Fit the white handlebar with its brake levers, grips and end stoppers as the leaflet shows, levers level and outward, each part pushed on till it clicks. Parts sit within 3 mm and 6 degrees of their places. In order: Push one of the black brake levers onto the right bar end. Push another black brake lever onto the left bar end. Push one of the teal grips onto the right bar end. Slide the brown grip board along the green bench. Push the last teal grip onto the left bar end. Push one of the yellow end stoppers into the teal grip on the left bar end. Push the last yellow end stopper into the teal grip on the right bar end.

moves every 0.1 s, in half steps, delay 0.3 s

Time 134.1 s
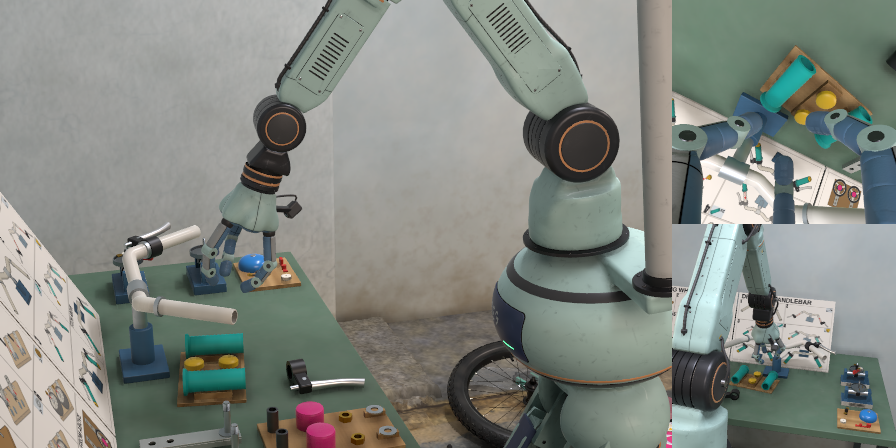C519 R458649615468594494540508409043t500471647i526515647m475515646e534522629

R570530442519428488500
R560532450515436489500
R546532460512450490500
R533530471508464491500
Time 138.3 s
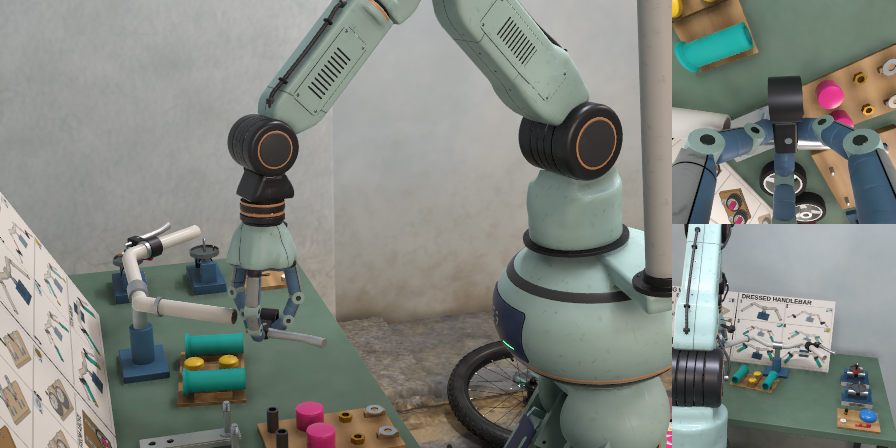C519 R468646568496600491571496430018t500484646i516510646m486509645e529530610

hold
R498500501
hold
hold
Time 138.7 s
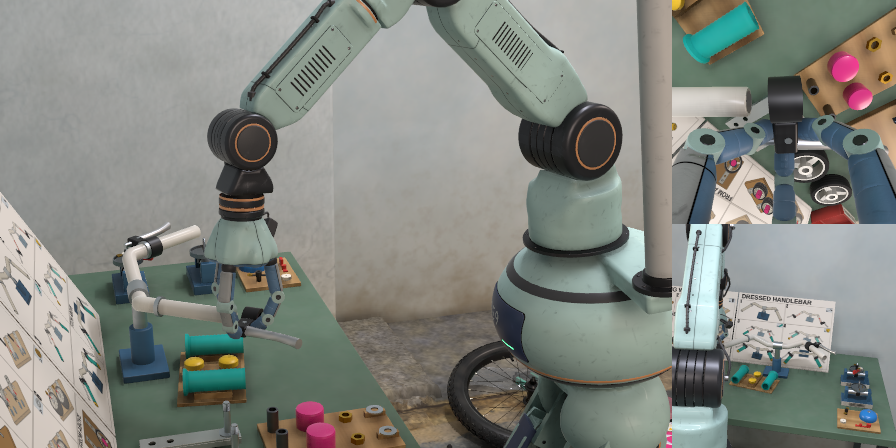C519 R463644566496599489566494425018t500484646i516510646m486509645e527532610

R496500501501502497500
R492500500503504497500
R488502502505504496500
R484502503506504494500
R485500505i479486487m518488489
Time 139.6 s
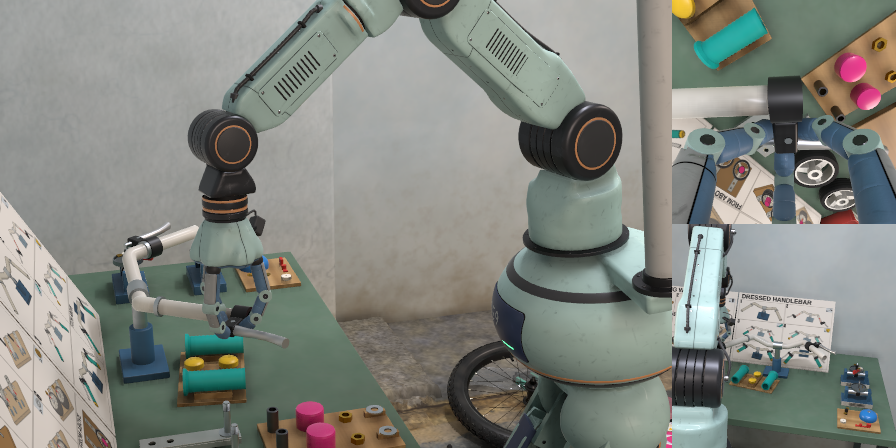C519 R459644567500600493563495422018t500484646i516510646m486508645e524535609

hold
hold
R496498501501496502500t500519490i477484485m521487487
R490498501501492502500t500520489i475483483m522486485
R478500505502490499500i475483482m523486485
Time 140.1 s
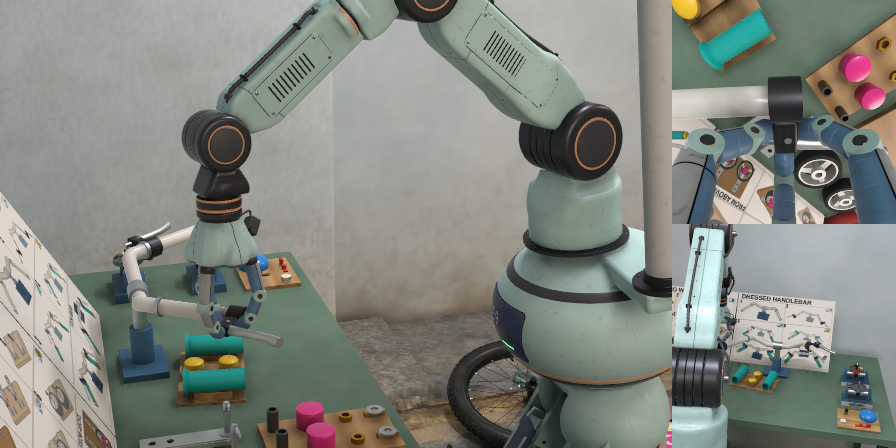C519 R458645567500600493563495422018t500484646i516509646m486508645e523537609

R466500511502490499500
R450500516t500521488
R439500519
R435500520
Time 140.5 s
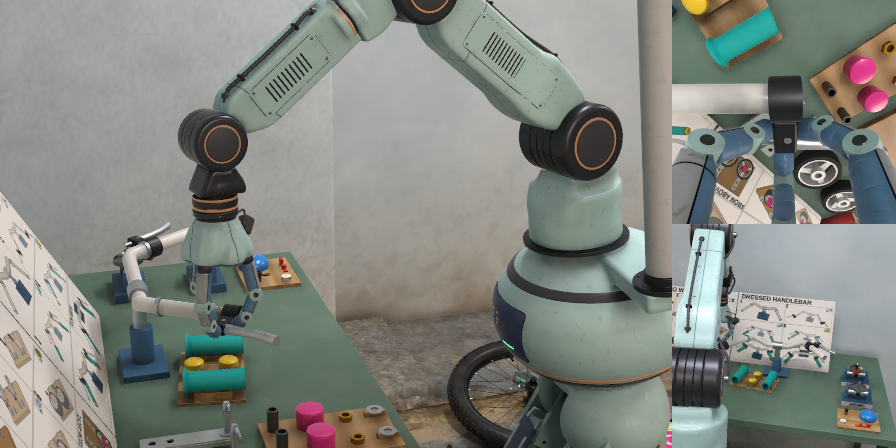C519 R455644568500600494566495425018t500484646i516509646m486508645e522538609

R437500520
R445500517
R454500512
R463500509i476482483m523488485
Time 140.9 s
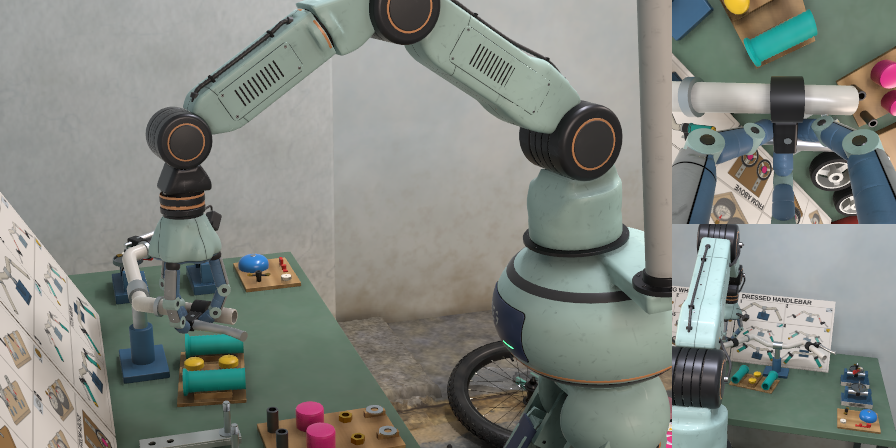C519 R444644572500600494568496427018t500484646i515510646m485507645e515545610

R473500506
R478500505
R476498505t500519489i477479482
R476498505
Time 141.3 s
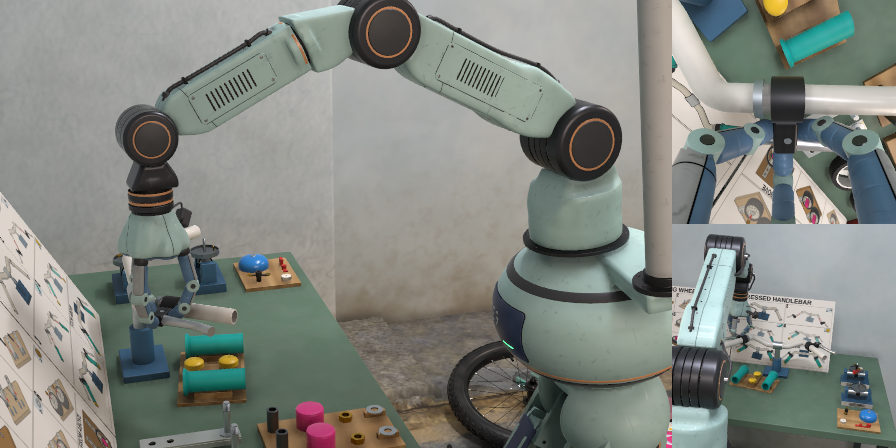C519 R433645576501600494568495427018t500484646i515510646m485507645e509554611

Ri475481482m524485484
R489500499499502503500
R498500494499506503500
R504500492501508502500
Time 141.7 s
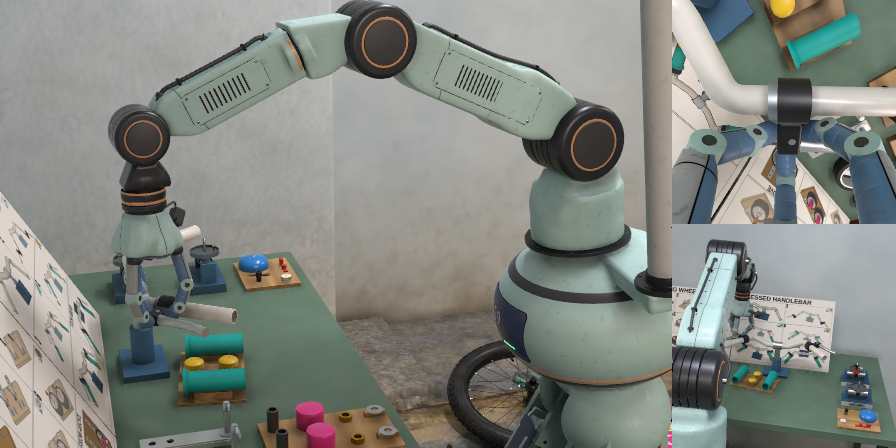C519 R432645577501600494568495426018t500487645i515513647m486510646e508556611

R508498493501506502500
R508500493501504502500i474484483
R505500496
Rt500520489i474487484m523487485
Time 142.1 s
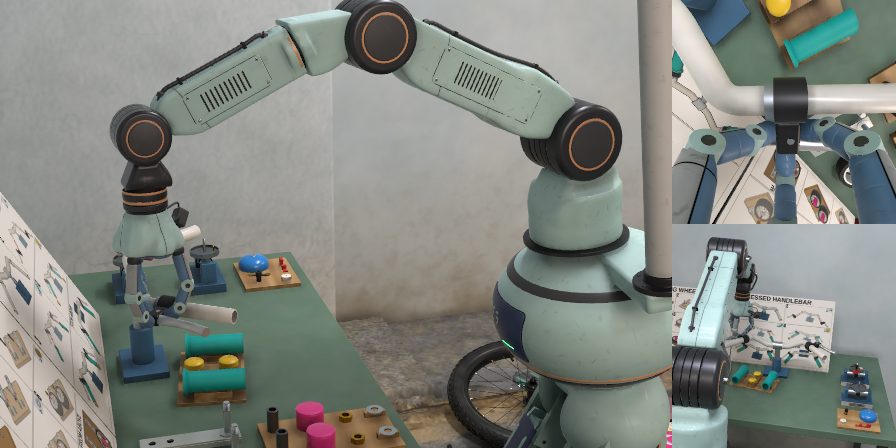C519 R433645576500600494564495423018t500485645i516511646m486509645e509553611

hold
Rt500516493i480490489m518490490
R503500497t500505498i493496497m506496497
R501500497t500499500i501500500m499500500
R499500498t500497500i503502500m498502500
R497502499t500496500i504503500m496503500
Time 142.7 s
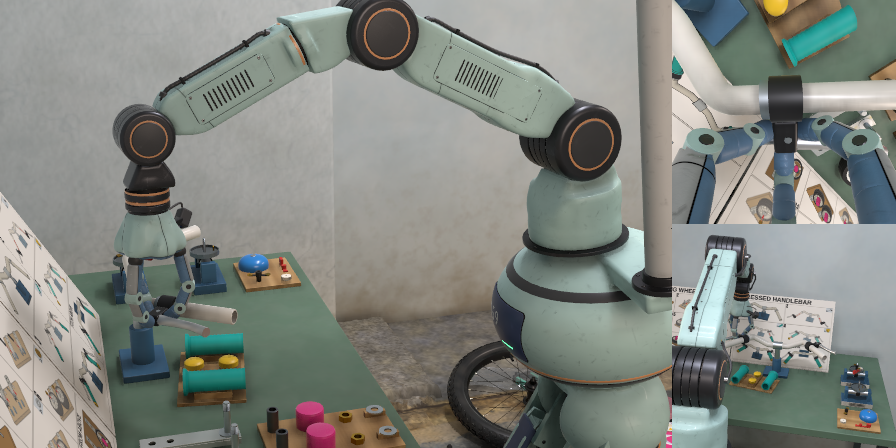C519 R433644576500600494563496422018t500484646i516510646m486508645e510553611

Rt500490500i507505500m491506500
Rt500489500i508505499
Rt500491500i504502500m494503501
Rt500498500
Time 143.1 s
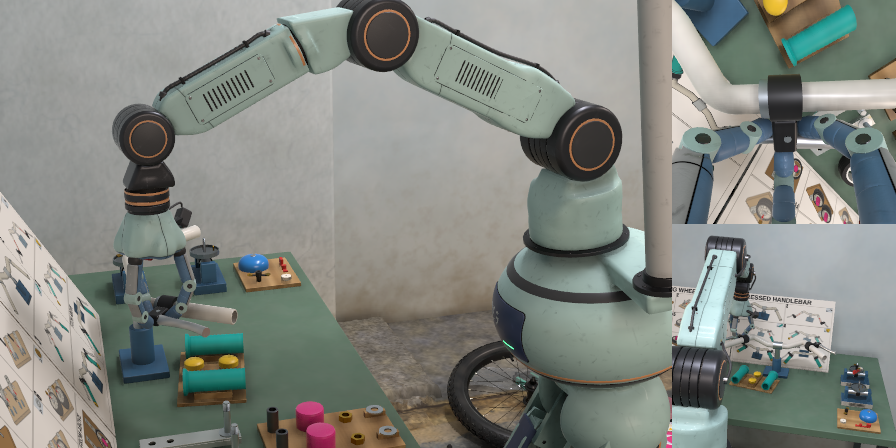C519 R433645576500600494563496422026t500480646i519511647m483510646e509553611

R500498500
R500494500t500502500
R501488502
R501478504501500502500
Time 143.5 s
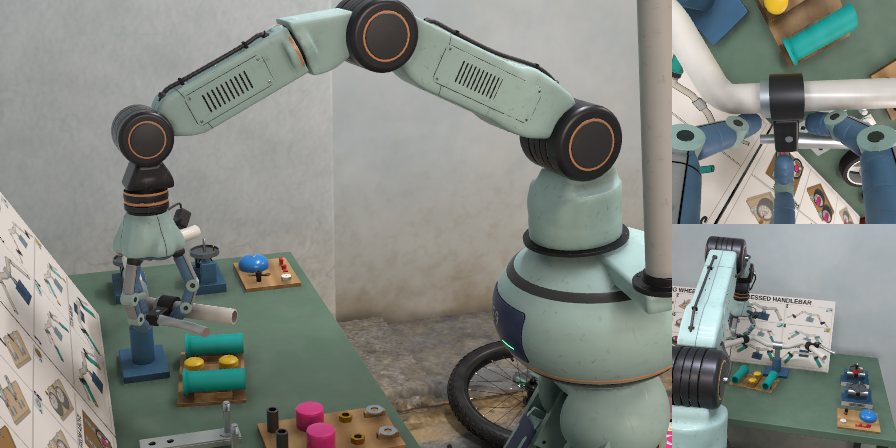C519 R433645576500600494563496422042t500470646i525515646m476514647e509553611

R505468509499502504500
R512468524497508516500
R521472540493516525500t500493501i506503500m494503500
R531486557491522532500t500490501i508505500m492505500
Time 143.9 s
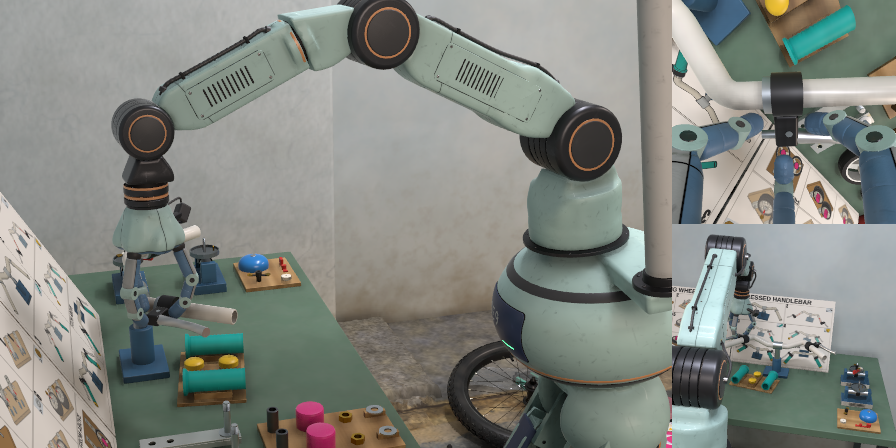C519 R433641576499600494563496422041t500472646i525514647m475514647e511550612

R537504570489526533500
R542524579489530526500
R543538583491532518500i502501500
R540548580495530504500
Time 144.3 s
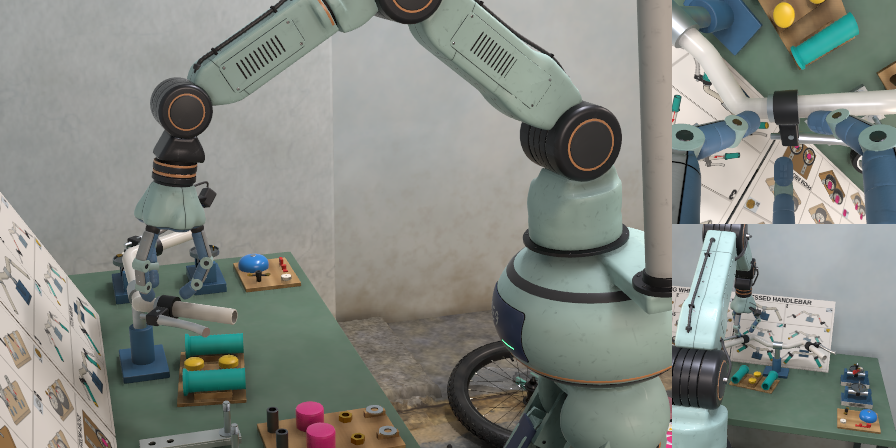C519 R437637586478597490552503415054t500465647i530517647m470517647e524531620

R536554575498528494500
R530562568499528490500
R525564561498524488500
R517556547499518490500
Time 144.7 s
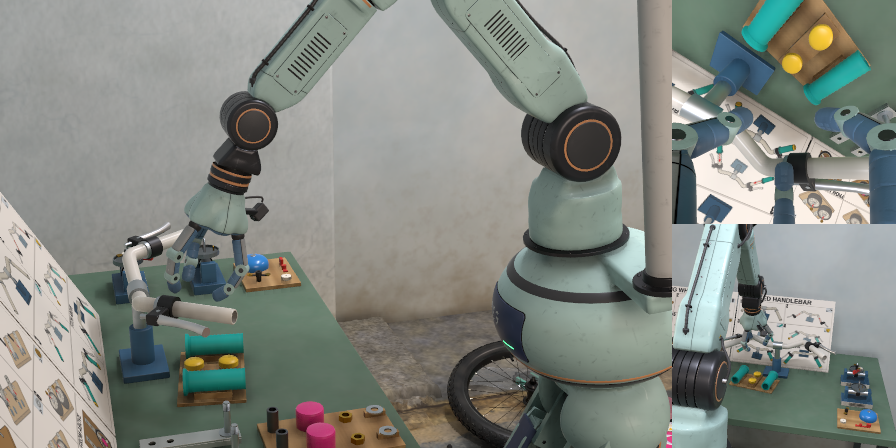C519 R445644602466594490533502406060t500462647i533519647m468519647e528526625

R510546532501512491500
R503534518500508494500
R500522508
R501512502
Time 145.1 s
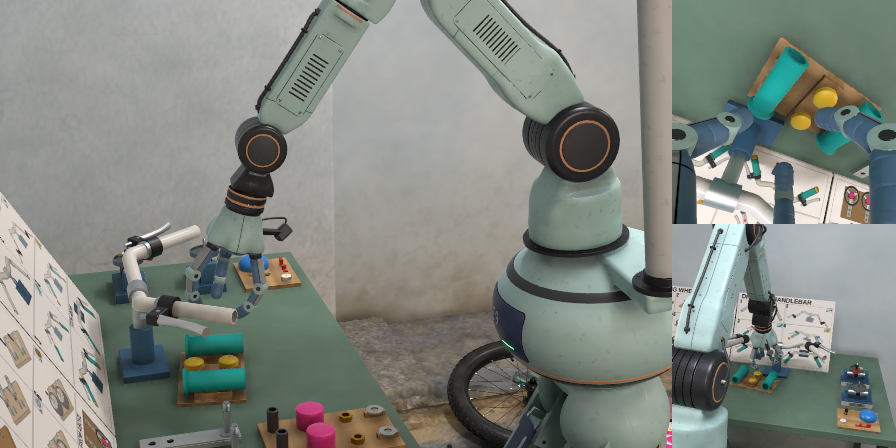C519 R450657615472596494516499401060t500462647i533519647m468519647e524530629

hold
hold
hold
R496504499503500495500
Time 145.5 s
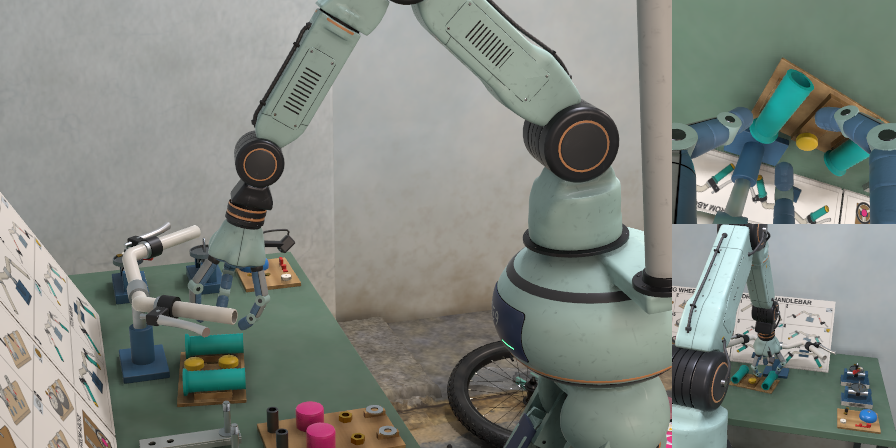C519 R451662617474597495513498401060t500462647i533519647m468519647e520533629

R491510499503500489500
R486520496504500478500
R484528495506502471500
R484532497506502473500
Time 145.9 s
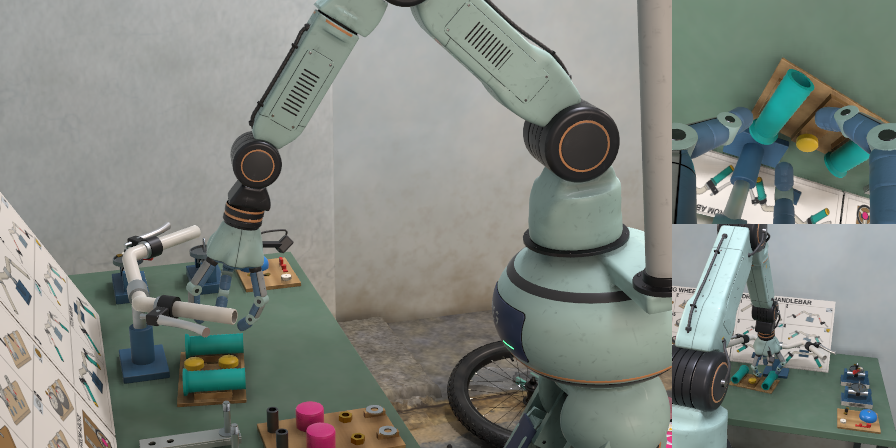C519 R450663617478598496513499401060t500462647i533519647m468519647e519534629

R487534498504500478500
R493536498502500487500
R497536499501500496500
R500528500
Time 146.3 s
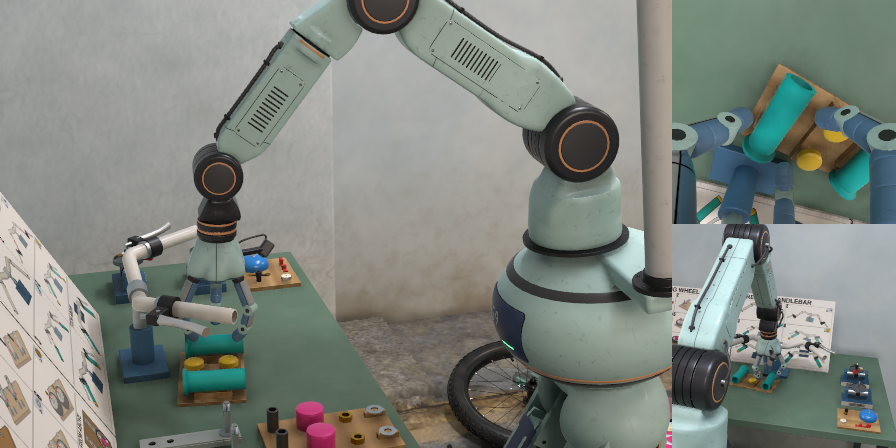C519 R448669617496600500512500401060t500462647i533519647m468519647e512543627

R500518500
hold
R500502500
hold
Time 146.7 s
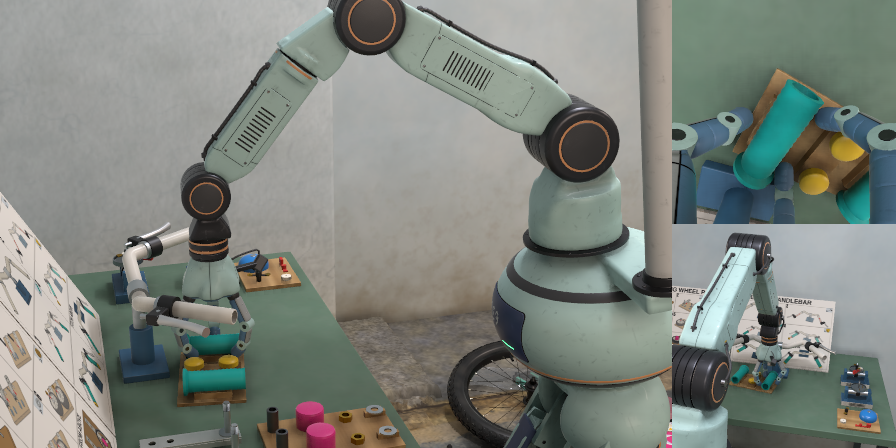C519 R447676616500600500512500401060t500462647i533519647m468519647e507550626

Rt500506500i496497500m505497500
hold
Rt500506500i495497500
Rt500505500i495498500m504497500
Rt500502499i498499499m502499499
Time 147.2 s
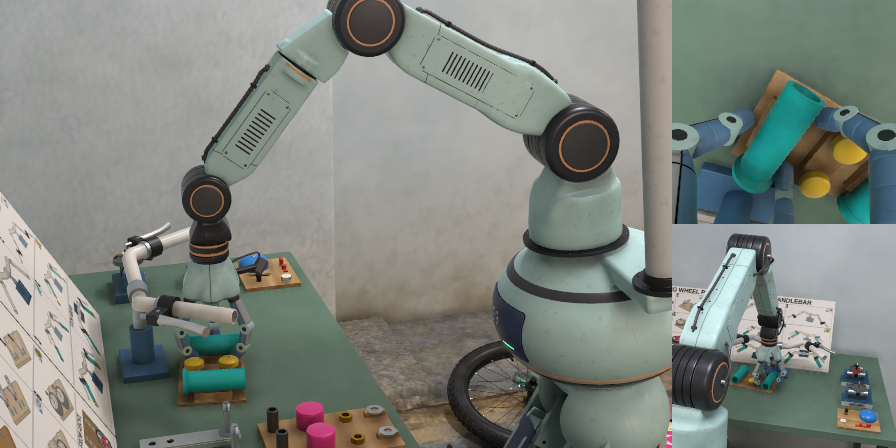C519 R447676616500600500512500401052t500466647i530517647m471517647e507550626

Rt500502499i498499499m502499499
Rt500501500i498499500m501499500
Ri499499500m501499500
R500496500t500501500
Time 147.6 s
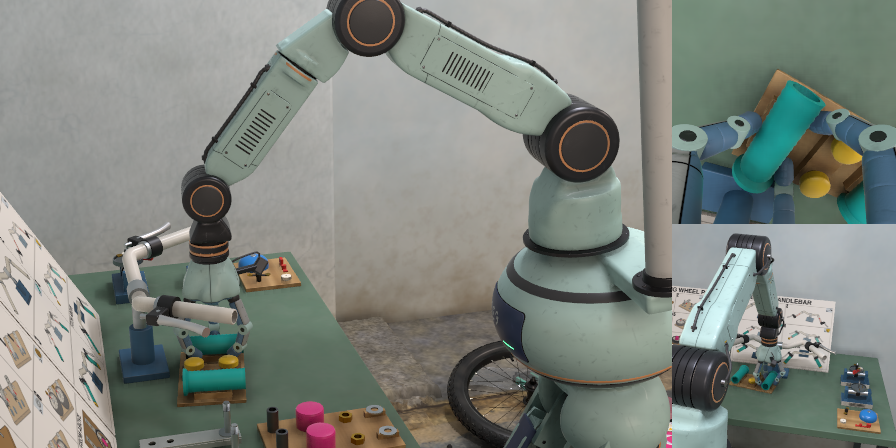C519 R447676616500600500512500401045t500470646i526515646m474515646e507550626

R500488500t500502500m502499500
R500478500
R500470500
R500468500i499499500
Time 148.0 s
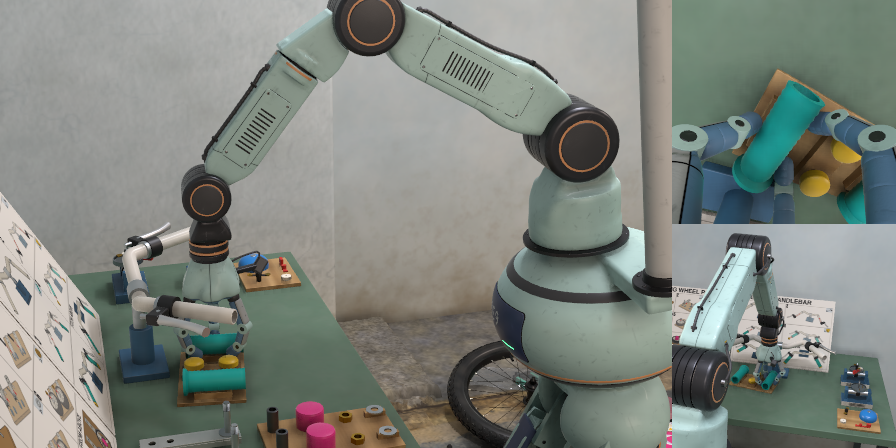C519 R447675616500600500512500401043t500471647i526515646m474515646e507550626

R500476500
R500486500
R500494500
hold
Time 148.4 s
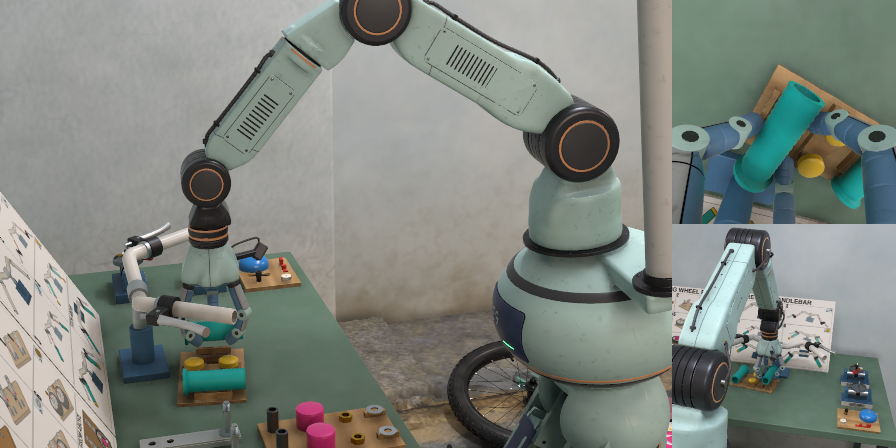C519 R447670616500600500512500401042t500471647i526515646m475515647e509547627

hold
R504496511500496500500
R510492524501492502500
R518486543503488503500
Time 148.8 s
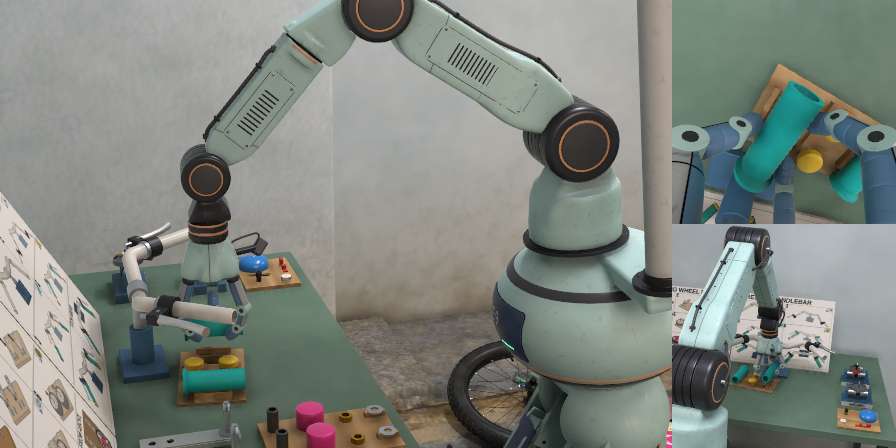C519 R447668616500600500512500401042t500472647i525515646m475515647e510545627

R524482562506482505500
R530476583509476508500
R532470595509472508500
R529468600511468507500
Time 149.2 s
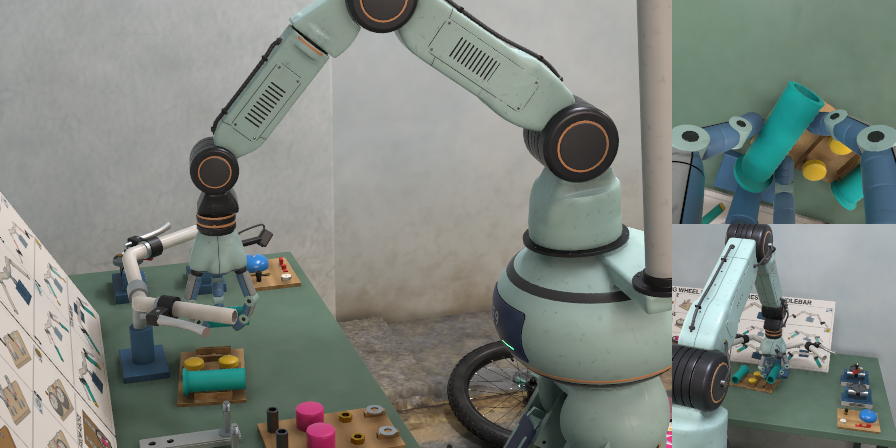C519 R450666626497600502521503402042t500472647i525515646m475514647e513540631

R524468604513468507500
R516466604513468507500
R507466603513466507500
R499464603514466506500
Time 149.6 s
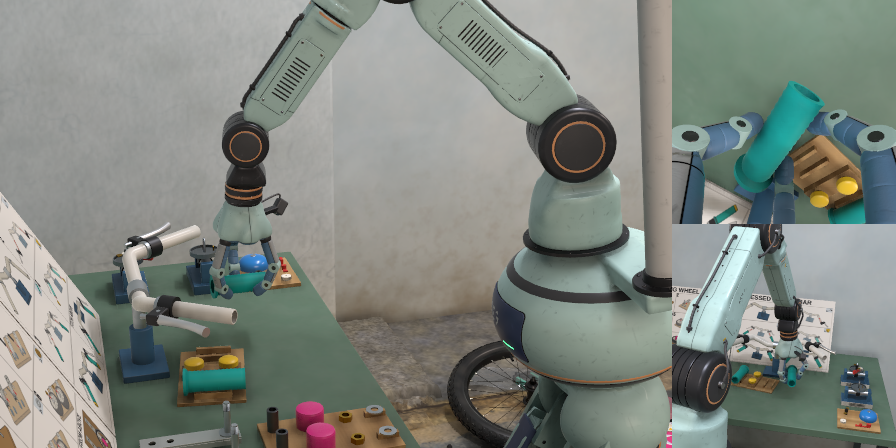C519 R456660645491599507540510409042t500472647i525514646m475515647e519533637

R491464599516466505500
R483468587516468503500
R476472570514474504500
R475478548509480503500
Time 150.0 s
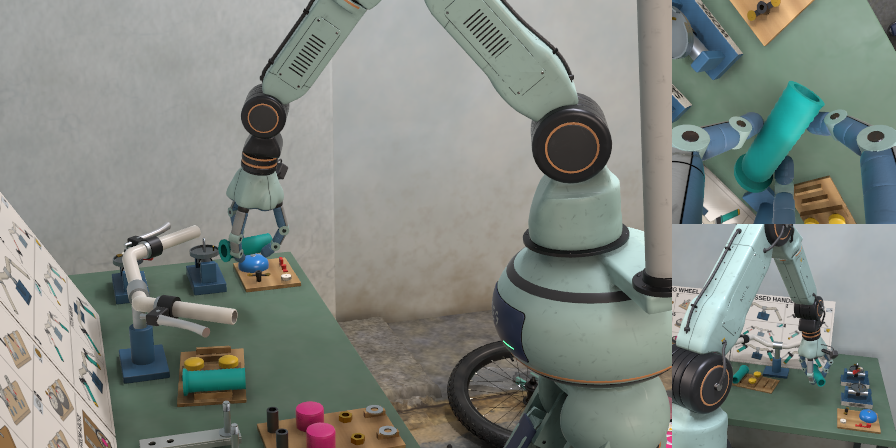C519 R456651671482597514564522426042t500472647i525514646m475515647e527527648

R479486526507486502500
R483494507
R488498495503498501500
hold
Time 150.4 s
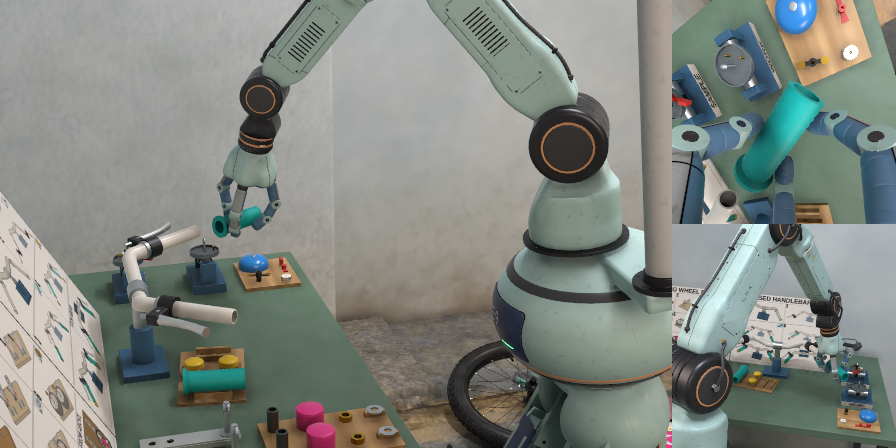C519 R451646682478596518574528439042t500472647i525514646m475515647e527527651

hold
hold
R496500495
R489500487
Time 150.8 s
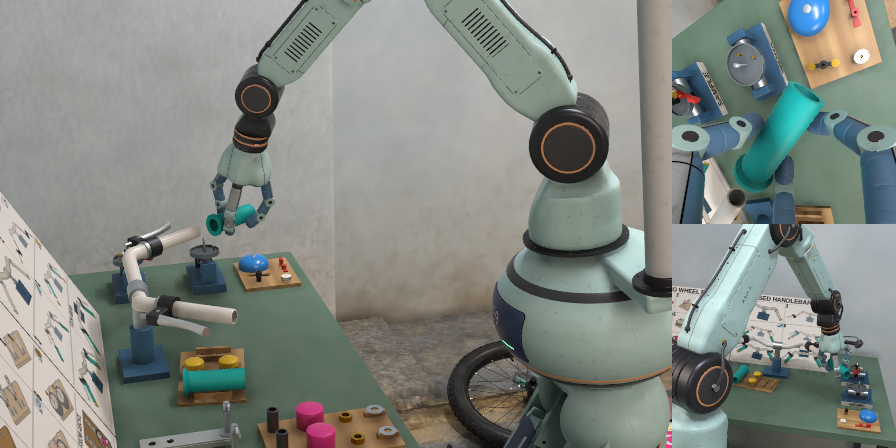C519 R450646681477596519575529440042t500472647i525514646m475515647e527527651

R483500478
R478498471500502500500
R478498471
R480500475
R486500481
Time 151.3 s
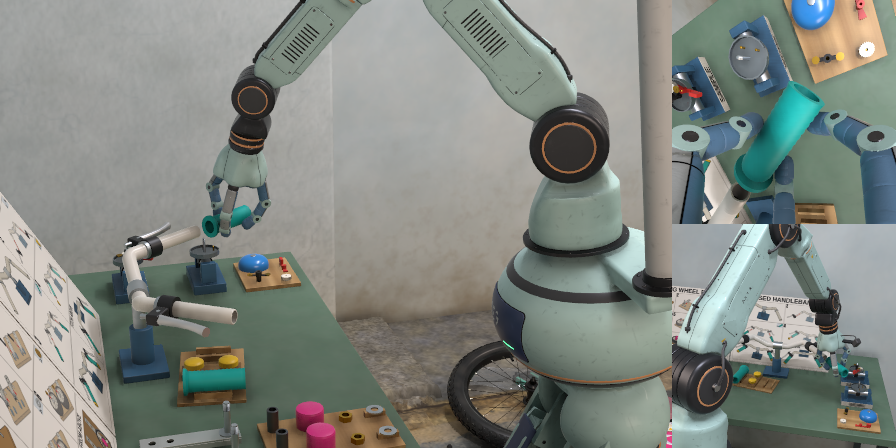C519 R447646678477596519574529440042t500472647i525514646m475515647e525528649

R489500485
R491500490
R494500495
hold
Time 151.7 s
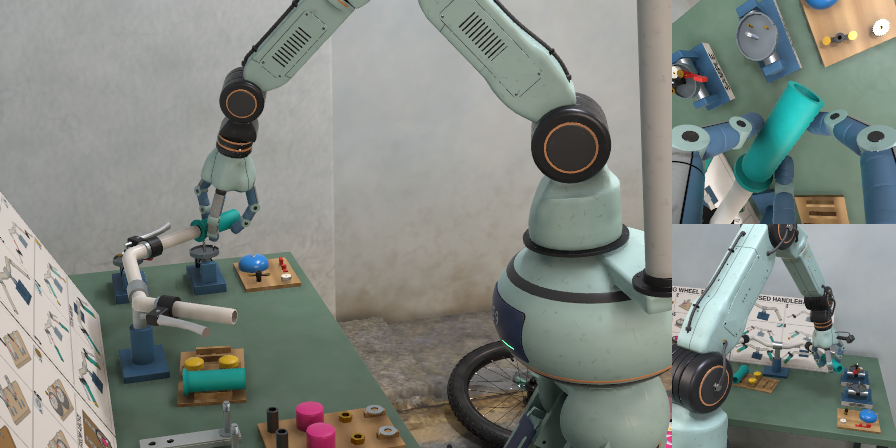C519 R443646673477596519574530440042t500472647i525514646m475514647e523530647

R499500498
Rm499500500
hold
Rt500502499i498499499m501499499
Rt500505498i494497498m506496498
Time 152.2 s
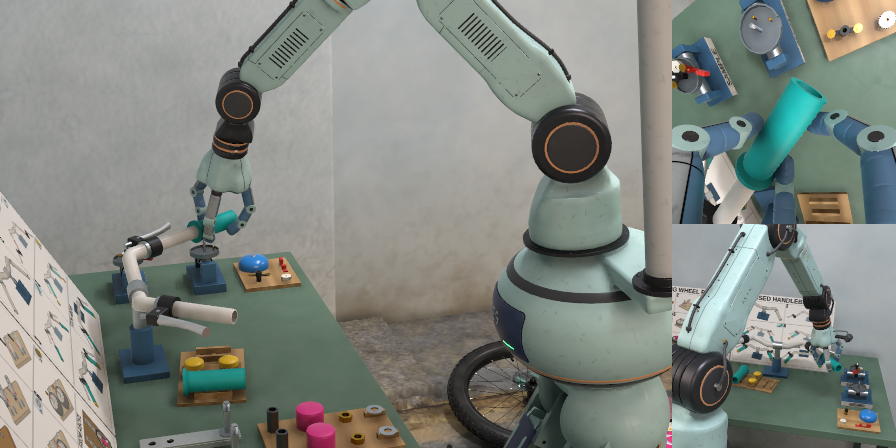C519 R442646672477596519574530439041t500472647i525515646m476515647e523530647

Rt500506498i494496498
R497500499i494496498m506496498
R496500493t500506498
R486498483i496497499
R476498472
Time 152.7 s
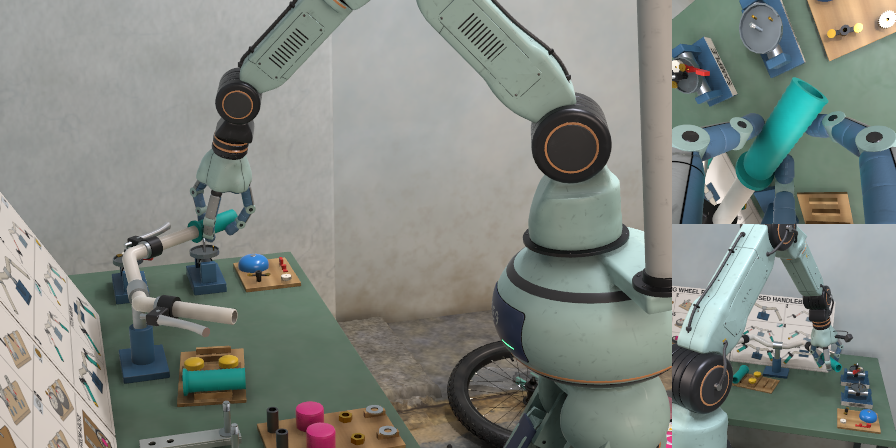C519 R442646672477596519574530439036t500473646i522513645m479513646e523530647

R469500461
R466500458
R465498456
R467498456
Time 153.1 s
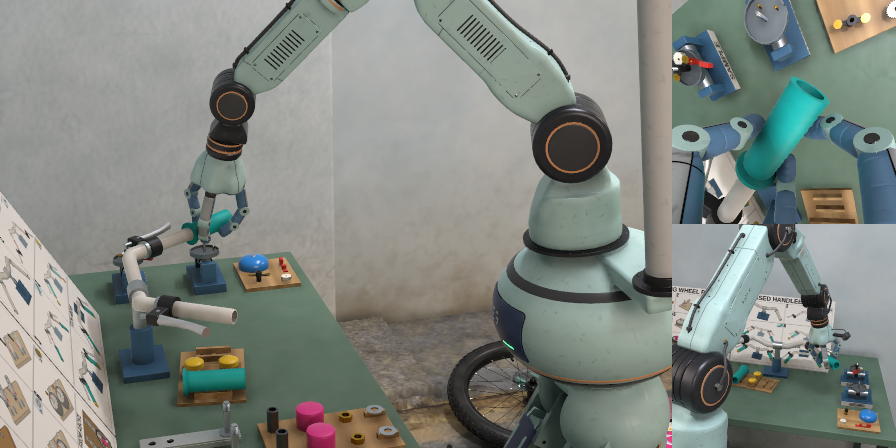C519 R438646667477596519574529439035t500473646i520514645m480514646e520532645

R475498468
R483498478
R493498490
R499498496
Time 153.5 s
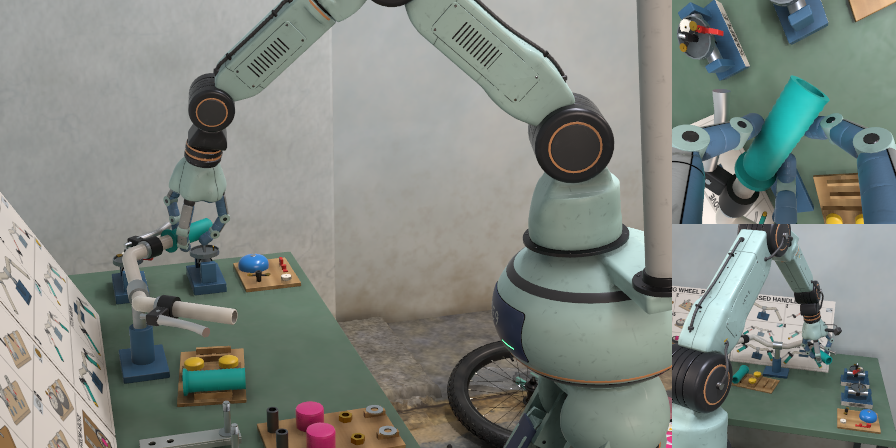C519 R432646659478596519574529439036t500473646i521514646m480514645e517535642

hold
hold
R497498497t500513495i488491494m512490494
R493498492t500523490i477484486m523484486
R489498487t500530485i469480478m530480478
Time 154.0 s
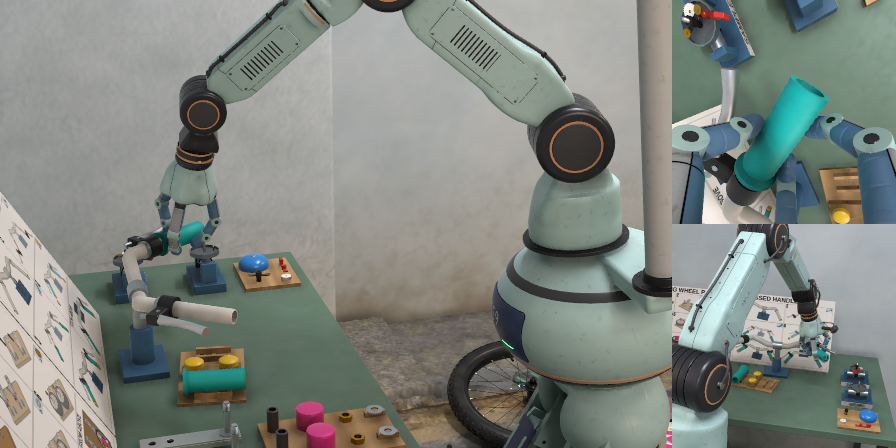C519 R430646656477596519574529439036t500473646i521514646m480514645e516537641

R488496483t500530484
R486494481t500532483i481481484m519481484
R485492479i484481486m516481487
R486490481t500531484i482482485m516481486
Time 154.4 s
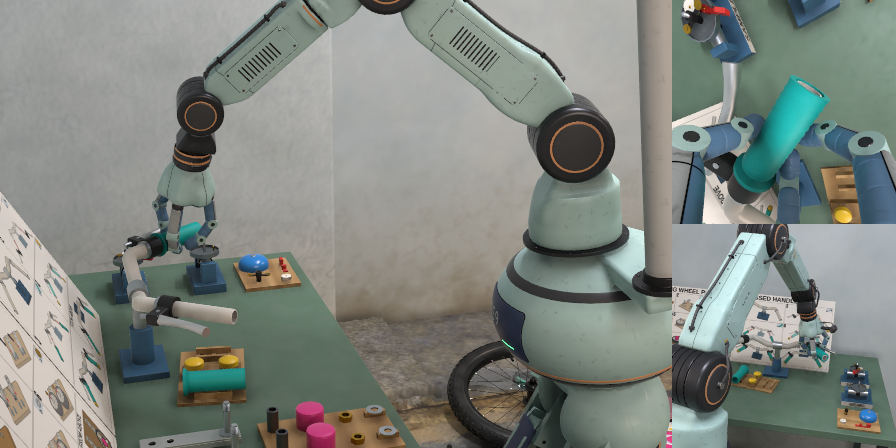C519 R428647655478596519574529439021t500474646i507512641m493512640e515538640

hold
R496490493
R503490501
R506490505
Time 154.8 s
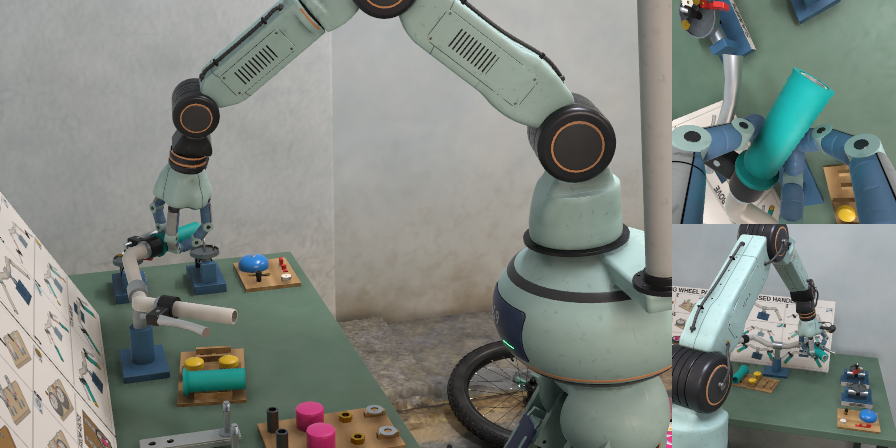C519 R428647654478596519573529438020t500474646i508512641m496512640e514539639

R509490508
Rm516481484
hold
Ri484481485m518481483
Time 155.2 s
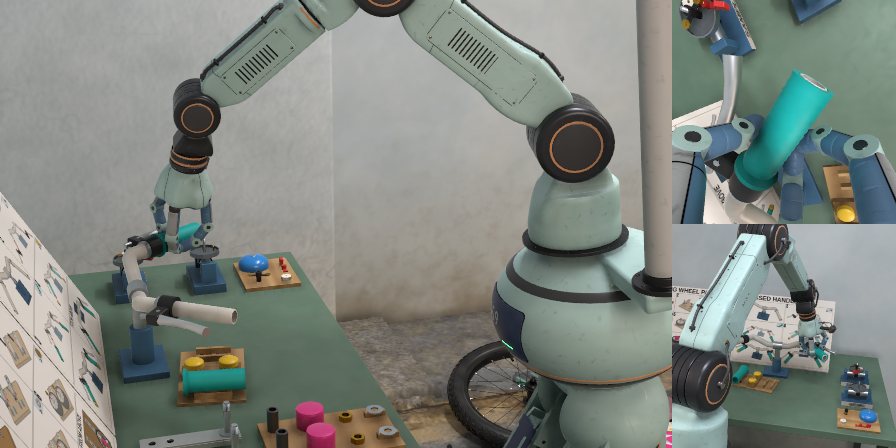C519 R428647654478596519574529439020t500474646i506512641m495512641e515538640

hold
Rt500524489i488486490m515487488
Rt500509497i496495497m505495497
R505490503t500499500i501500500m499500500
R503492501t500497500i503501500m498501500
Rt500496499i504502500m497501500
Rt500490499i517506503m483506503
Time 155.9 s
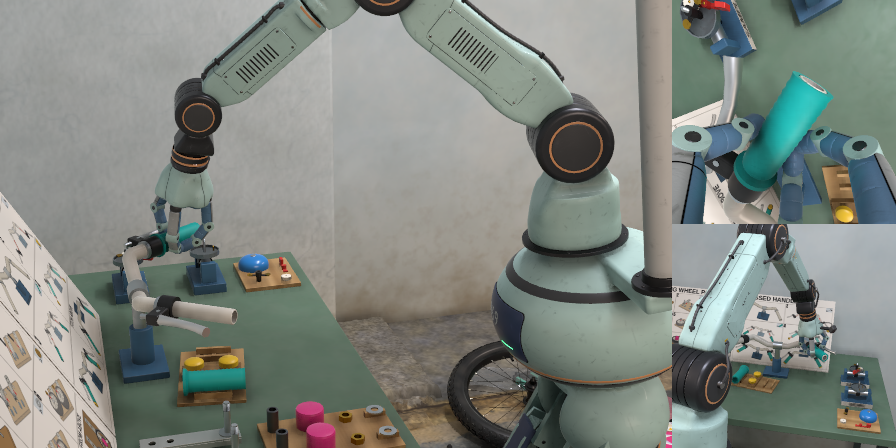C519 R428647654478596518574529440022t500473647i506513641m494513642e515538640

R500498500t500489499i522508504m477505503
Rt500495500i522503504m476505503
Rt500502500i511499502m489500502
Ri503497501m498499501
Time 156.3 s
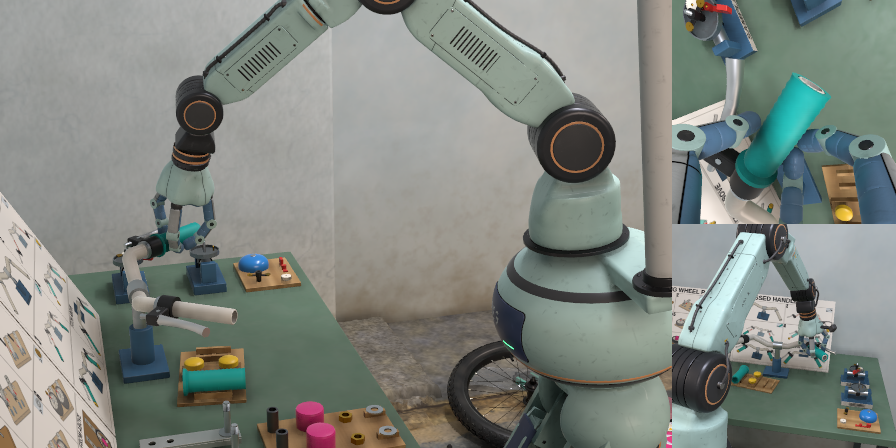C519 R428646655477596519574530440039t500465646i516517643m484517644e515537640

Rm502498501
hold
R502498499m501498500
R502492499m501498500
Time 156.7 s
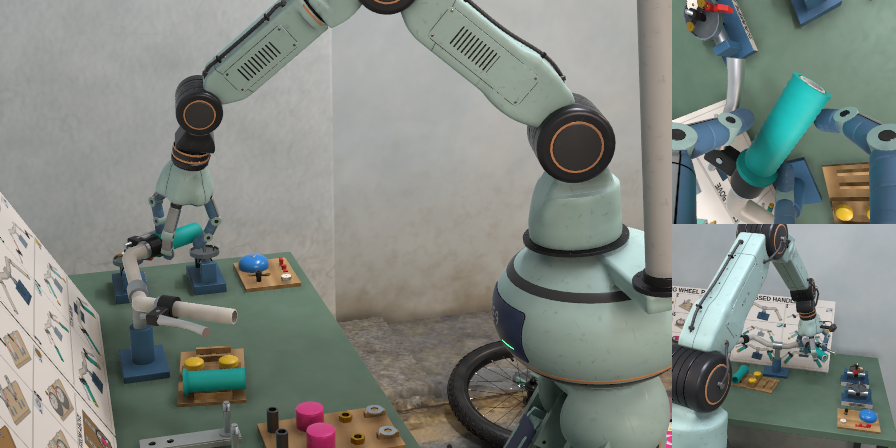C519 R428646654477596519574530440057t500464646i531518646m468519646e515537640

R505482494498500501500
R509472489496502501500m500499500
R518470476493506504500
R525476461487512511500
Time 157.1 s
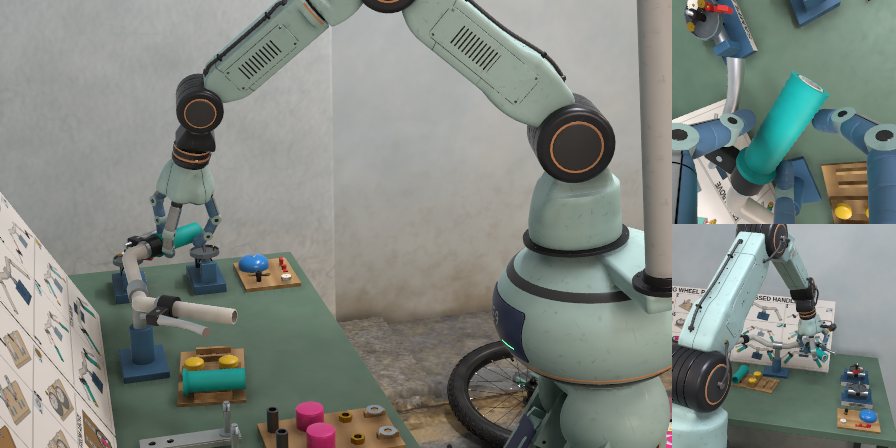C519 R429644654477596518574529439054t500465646i530518646m470518647e517536640

R533494446478518515500t500499500i501500500m499501500
R541514431469526516500
R544528421469530514500
R544536413469534510500
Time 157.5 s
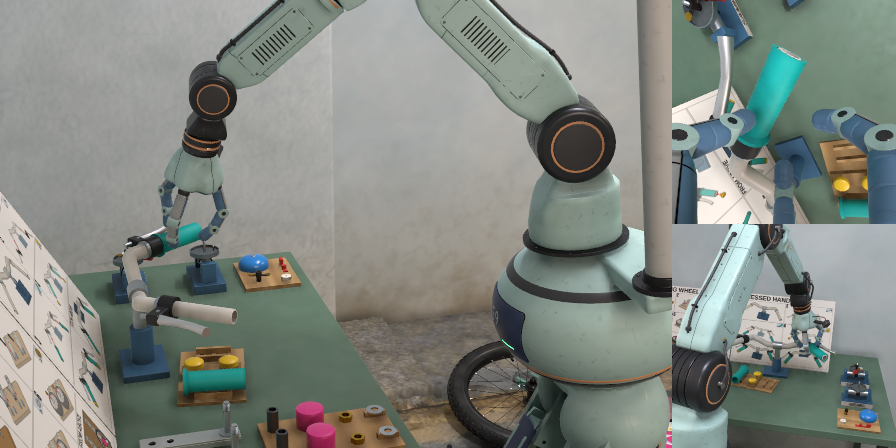C519 R433639647472595513568529432054t500465646i530518646m470517647e521531639

R543540411473536502500
R545540410475536495500
R543542409478536490500
R538544415484534488500
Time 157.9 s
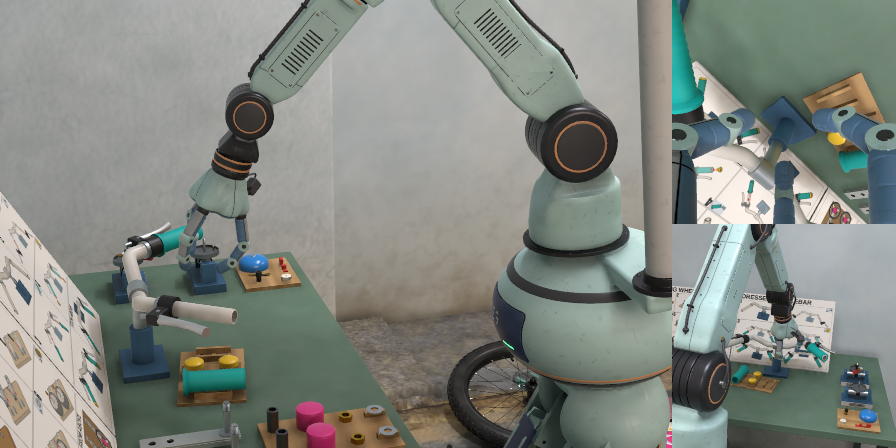C519 R443647626465594498544515411056t500464646i531518646m469518647e527526633

R530544428488530487500
R523540445490524488500
R513534462493514492500
R504524480496506495500
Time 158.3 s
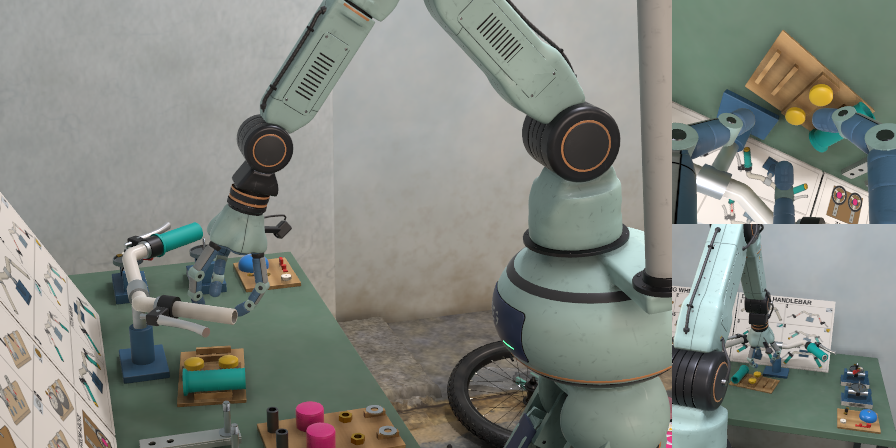C519 R451655610470595495523502403056t500464646i531518646m469518647e526528627

R500514492
hold
R500502500
hold
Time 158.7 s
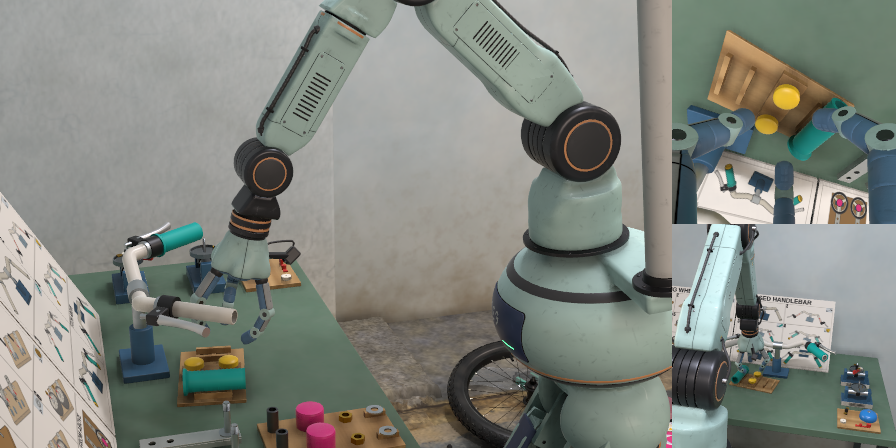C519 R454662603475597494513497401056t500464646i531518646m469518647e522533623

R500500500500502500500
hold
hold
hold
R497506499501500496500
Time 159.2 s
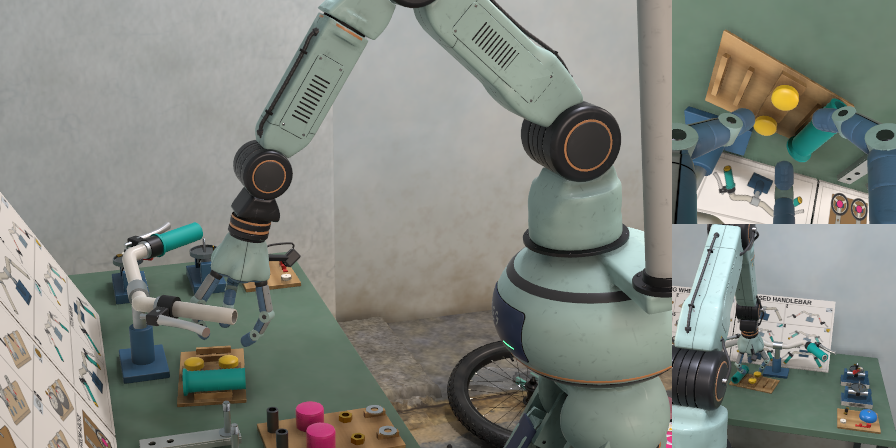C519 R454662602475597494512497401056t500464646i531518646m469518647e521533622

R493514498502500487500
R486526496505500477500
R482536495508498472500
R486540496506498473500
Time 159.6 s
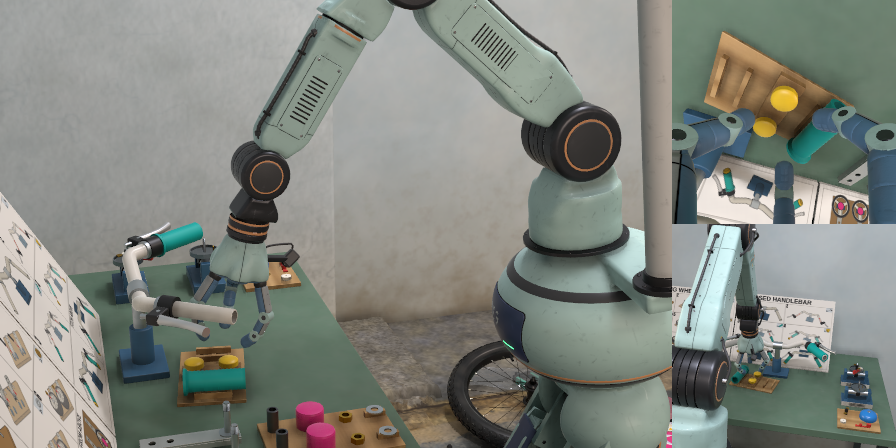C519 R453664602480598495512497401056t500464646i531518646m469518647e520535622

R491538497504500480500
R496538499503500489500
R497534499
R498526501
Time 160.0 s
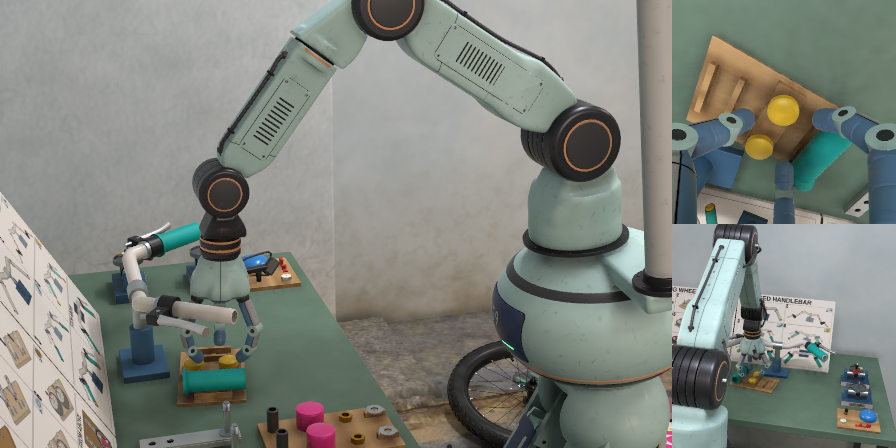C519 R451671602497600499512499401056t500464646i531518646m469518647e513544620

R500516500
R500506500
R500502500
hold
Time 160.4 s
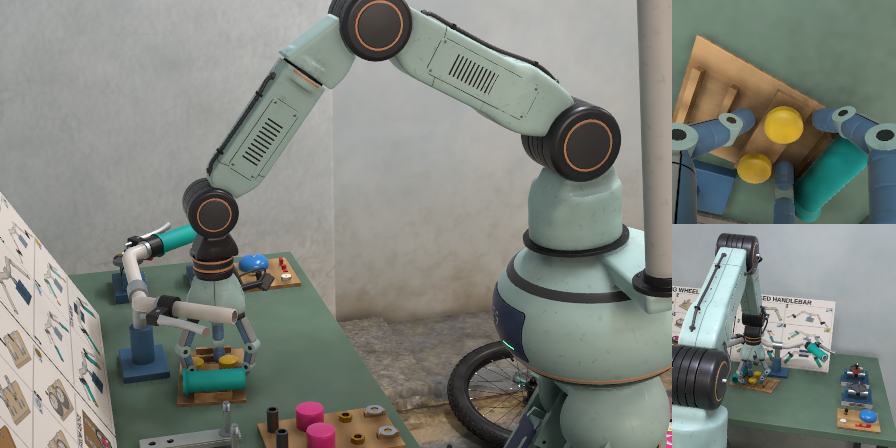C519 R451678602500600500512500401056t500464646i531518646m469518647e508551619

Rt500510500i492495500m504498500
hold
Rt500505500i496498500m504497500
Rt500499500i496498500m504497500
Rm504497500
